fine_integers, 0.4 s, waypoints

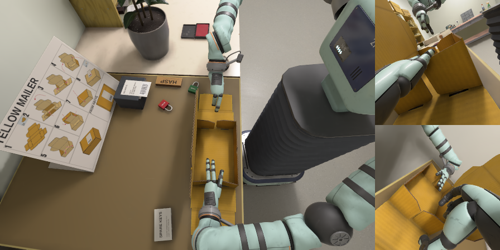R 439 13 111, 3 16 -99, 16 97 17, 41, tips 13 3 97, 13 76 98, 5 36 63. L 460 279 8, -30 -42 -86, -17 91 -39, 25, tips 48 -87 63, 22 -121 81, 4 -128 87. Base. Camera 520 371 680, 5 -44 -90, -100 4 -7
43941,1343,11070,2575,31013,2583,4051,1313,277,9708,1292,7553,9834,544,3623,6273,46005,27897,755,1438,-27408,5964,2494,4794,-8682,6251,2248,-12058,8111,361,-12814,8696,0,0,0

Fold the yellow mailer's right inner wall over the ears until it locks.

43688,-1933,8738,2580,31035,2576,3257,1313,777,9208,1292,7053,9234,545,3625,6285,45903,27990,-133,1558,-27081,5843,2523,4867,-8594,6354,2254,-12062,8105,152,-12892,8505,-9,17,1
